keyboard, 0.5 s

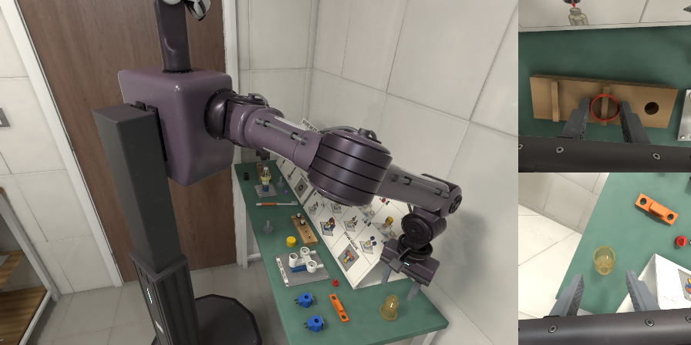R 355 582 441, 0 100 1, -70 -1 72, 54. L 27 665 1241, 0 100 0, 10 0 -100, 38. Base. Camera 701, 0 49 87, 100 0 0

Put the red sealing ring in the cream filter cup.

L> r30 s2 x2
